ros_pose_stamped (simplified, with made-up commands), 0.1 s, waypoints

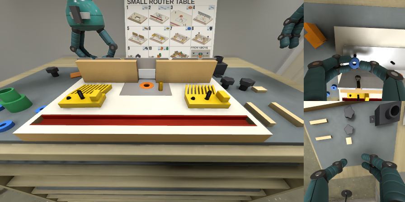R 470 -366 139, 0 0 -100, 100 -9 0, 34, tips 0 -26 145, 12 25 146, -12 25 147. L 529 171 75, -1 0 -100, -2 -100 0, 16, tips 0 19 129, 12 -14 131, -12 -14 130. Base. Head 0 38. Camera 189 0 179, 79 0 -62, 0 -100 0
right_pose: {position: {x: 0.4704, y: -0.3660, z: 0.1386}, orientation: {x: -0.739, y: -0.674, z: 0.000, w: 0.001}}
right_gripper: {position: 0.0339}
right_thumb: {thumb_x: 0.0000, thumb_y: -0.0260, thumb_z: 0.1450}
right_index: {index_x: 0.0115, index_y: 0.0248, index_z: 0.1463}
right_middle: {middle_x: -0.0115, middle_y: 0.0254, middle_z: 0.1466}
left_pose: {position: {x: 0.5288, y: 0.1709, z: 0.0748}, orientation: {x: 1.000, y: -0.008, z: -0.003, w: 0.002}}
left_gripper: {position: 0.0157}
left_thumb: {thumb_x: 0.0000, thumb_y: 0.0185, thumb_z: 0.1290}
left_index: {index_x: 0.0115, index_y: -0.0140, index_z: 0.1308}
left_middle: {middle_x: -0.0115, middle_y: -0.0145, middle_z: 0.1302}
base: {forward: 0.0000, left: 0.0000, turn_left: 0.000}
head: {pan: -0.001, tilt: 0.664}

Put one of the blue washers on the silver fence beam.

right_pose: {position: {x: 0.4701, y: -0.3655, z: 0.1388}, orientation: {x: -0.739, y: -0.674, z: 0.000, w: 0.001}}
right_gripper: {position: 0.0344}
right_thumb: {thumb_x: 0.0000, thumb_y: -0.0258, thumb_z: 0.1450}
right_index: {index_x: 0.0115, index_y: 0.0246, index_z: 0.1463}
right_middle: {middle_x: -0.0115, middle_y: 0.0256, middle_z: 0.1464}
left_pose: {position: {x: 0.5286, y: 0.1706, z: 0.0720}, orientation: {x: 1.000, y: -0.008, z: -0.002, w: 0.003}}
left_gripper: {position: 0.0014}
left_thumb: {thumb_x: 0.0000, thumb_y: 0.0159, thumb_z: 0.1279}
left_index: {index_x: 0.0115, index_y: -0.0101, index_z: 0.1288}
left_middle: {middle_x: -0.0115, middle_y: -0.0119, middle_z: 0.1291}
base: {forward: 0.0006, left: 0.0001, turn_left: 0.000}
head: {pan: -0.004, tilt: 0.656}
